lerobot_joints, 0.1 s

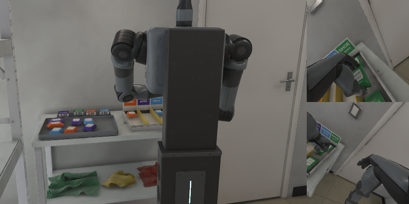R joints 9 -3 14 143 3 -115 -10, 424 -315 252, 0 0 -100, 100 0 0, 96, tips 17 -13 122, 29 106 123, 6 107 125, -18 107 121. L joints 40 10 -63 86 3 -85 79, 551 -83 70, 0 0 -100, -99 -12 0, 58, tips 17 -9 124, 27 -83 125, 6 -83 125, -13 -41 65. Torso joints 759. Base. Camera -1057 233 511, 97 -11 -24, -10 -99 2
{"right_j1.pos": 8.8, "right_j2.pos": -2.9, "right_j3.pos": 13.9, "right_j4.pos": 143.3, "right_j5.pos": 3.0, "right_j6.pos": -114.5, "right_j7.pos": -10.2, "right_grip.pos": 100, "right_thumb_x.pos": 16.8, "right_thumb_y.pos": -12.7, "right_thumb_z.pos": 121.9, "right_index_x.pos": 29.1, "right_index_y.pos": 106.0, "right_index_z.pos": 123.5, "right_middle_x.pos": 5.6, "right_middle_y.pos": 107.0, "right_middle_z.pos": 124.6, "right_ring_x.pos": -18.0, "right_ring_y.pos": 106.8, "right_ring_z.pos": 121.1, "left_j1.pos": 39.5, "left_j2.pos": 9.6, "left_j3.pos": -63.3, "left_j4.pos": 85.8, "left_j5.pos": 3.1, "left_j6.pos": -85.0, "left_j7.pos": 79.2, "left_grip.pos": 60, "left_thumb_x.pos": 17.0, "left_thumb_y.pos": -8.7, "left_thumb_z.pos": 123.7, "left_index_x.pos": 26.8, "left_index_y.pos": -82.9, "left_index_z.pos": 124.8, "left_middle_x.pos": 5.6, "left_middle_y.pos": -82.7, "left_middle_z.pos": 124.9, "left_ring_x.pos": -13.2, "left_ring_y.pos": -40.7, "left_ring_z.pos": 65.1, "t1.pos": 758.9, "forward.pos": 0.0, "left.pos": 0.0, "turn_left.pos": 0.0}

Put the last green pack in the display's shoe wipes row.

{"right_j1.pos": 8.8, "right_j2.pos": -2.9, "right_j3.pos": 13.9, "right_j4.pos": 143.3, "right_j5.pos": 3.0, "right_j6.pos": -114.6, "right_j7.pos": -10.2, "right_grip.pos": 100, "right_thumb_x.pos": 16.8, "right_thumb_y.pos": -12.7, "right_thumb_z.pos": 121.9, "right_index_x.pos": 29.1, "right_index_y.pos": 105.9, "right_index_z.pos": 123.5, "right_middle_x.pos": 5.6, "right_middle_y.pos": 107.0, "right_middle_z.pos": 124.6, "right_ring_x.pos": -18.0, "right_ring_y.pos": 106.8, "right_ring_z.pos": 121.1, "left_j1.pos": 39.1, "left_j2.pos": 9.2, "left_j3.pos": -63.8, "left_j4.pos": 84.3, "left_j5.pos": 2.5, "left_j6.pos": -83.9, "left_j7.pos": 80.0, "left_grip.pos": 57, "left_thumb_x.pos": 17.3, "left_thumb_y.pos": -10.5, "left_thumb_z.pos": 123.7, "left_index_x.pos": 27.0, "left_index_y.pos": -81.4, "left_index_z.pos": 124.8, "left_middle_x.pos": 5.6, "left_middle_y.pos": -80.9, "left_middle_z.pos": 124.7, "left_ring_x.pos": -13.2, "left_ring_y.pos": -40.7, "left_ring_z.pos": 65.2, "t1.pos": 758.9, "forward.pos": 0.1, "left.pos": 0.0, "turn_left.pos": 0.0}
